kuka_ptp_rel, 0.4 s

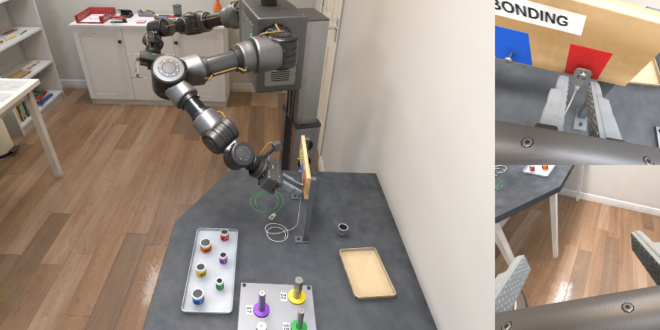R joints 61 52 -62 106 -46 22 -140, 519 -140 277, 7 90 -42, 95 7 30, 110. L joints 89 11 123 120 17 20 128, 97 593 183, -82 21 -54, 24 97 0, 21. Torso joints 803. Camera 409 1380 877, -16 -79 -59, -98 20 0

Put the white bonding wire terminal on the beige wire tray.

L: GRIP(11.0)
